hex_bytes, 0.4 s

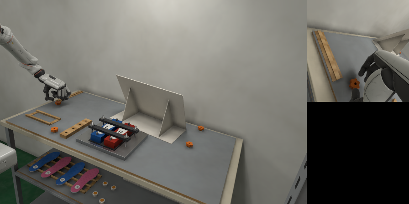R -534 645 1364, 4 100 1, 98 -4 18, 25, tips 24 34 155, 24 99 156, 8 62 105, -14 57 94, -31 55 85. Base. Camera 683, 4 39 92, 99 -11 0

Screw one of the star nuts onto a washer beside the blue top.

7F77F6878800800800D25800800800800800800800800800800800800800800800800800800
